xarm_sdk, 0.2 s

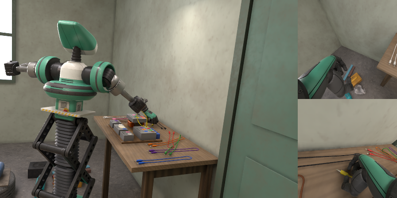R 587 -378 14, 28 -1 -96, -2 -100 0, 10, tips 17 30 106, 18 65 108, 6 44 74, -10 40 66, -21 39 60. L 430 353 278, 7 -29 -95, -97 -25 0, 10, tips 18 -29 106, 18 -64 108, 6 -43 74, -10 -40 66, -21 -39 60. Base. Camera -1290 -940 545, 94 31 -16, 32 -94 9
right.set_servo_cartesian([586.9, -377.8, 14.0, 179.8, -16.0, -1.2])
right.set_gripper_position(84)
right.move_thumb(17.4, 29.6, 106.1)
right.move_index(17.8, 64.7, 107.5)
right.move_middle(5.9, 43.5, 74.0)
right.move_ring(-10.0, 40.4, 66.3)
right.move_little(-21.3, 39.5, 60.0)
left.set_servo_cartesian([429.8, 352.5, 278.0, -180.0, -17.4, -75.6])
left.set_gripper_position(86)
left.move_thumb(17.6, -29.1, 106.4)
left.move_index(17.6, -64.3, 107.6)
left.move_middle(6.2, -43.3, 74.1)
left.move_ring(-9.6, -40.2, 66.3)
left.move_little(-21.4, -39.1, 60.0)
base.move(0.0, 0.0, 0.0)

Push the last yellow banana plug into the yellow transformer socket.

right.set_servo_cartesian([586.4, -380.0, 3.9, 179.8, -16.0, 0.7])
right.move_thumb(17.4, 29.6, 106.5)
right.move_index(17.8, 64.7, 107.8)
right.move_middle(5.8, 43.6, 74.5)
right.move_ring(-10.0, 40.0, 66.1)
right.move_little(-21.1, 39.5, 60.1)
left.set_servo_cartesian([429.7, 352.5, 278.0, -180.0, -17.4, -75.6])
left.set_gripper_position(89)
left.move_thumb(17.8, -29.1, 106.7)
left.move_index(17.6, -64.5, 107.7)
left.move_middle(6.1, -43.5, 73.6)
left.move_ring(-9.7, -39.9, 65.6)
left.move_little(-21.8, -39.1, 59.5)
